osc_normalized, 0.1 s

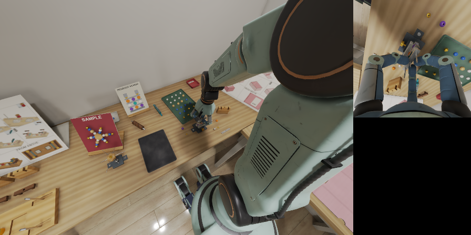R 296 -109 77, -1 0 -100, 100 2 -1, 10, tips 0 -15 133, 10 7 132, -10 7 132. Base. Head -28 55. Camera 44 176 605, 51 -27 -82, -47 -88 0

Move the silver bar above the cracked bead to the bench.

[0.000, 0.000, 0.000, 0.000, 0.000, 0.000, 0.89, 0.000, 0.000, 0.000, 0.000, 0.000, 0.000, 0.000, 0.000, 0.000, 0.000, 0.000, 0.000, 0.000, 0.000]
